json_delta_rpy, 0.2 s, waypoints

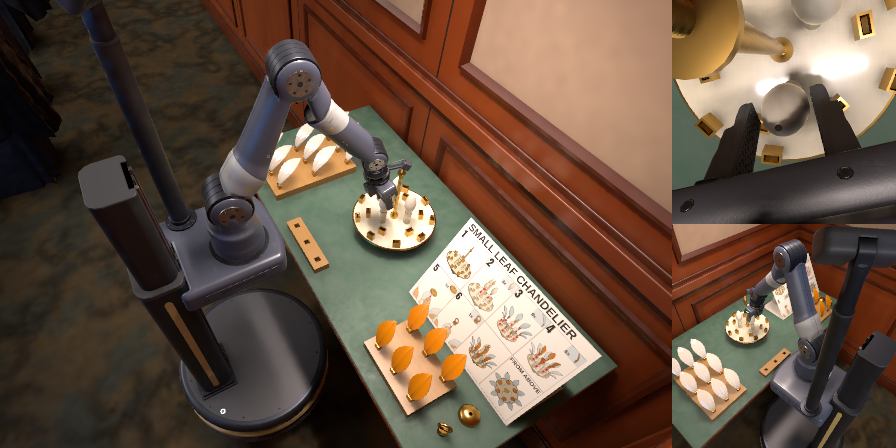R 502 -58 128, 28 1 -96, 1 -100 -1, 42. Base. Camera -55 -752 1096, 31 55 -78, 88 -48 1

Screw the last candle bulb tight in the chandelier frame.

{"arm": {"position": {"x": -0.5, "y": -1.3, "z": 0.5}, "rotation": {"roll": 0.0, "pitch": 0.0, "yaw": 19.5}}, "base": {"forward": 0.0, "left": -0.1, "turn_left": 0.0}}
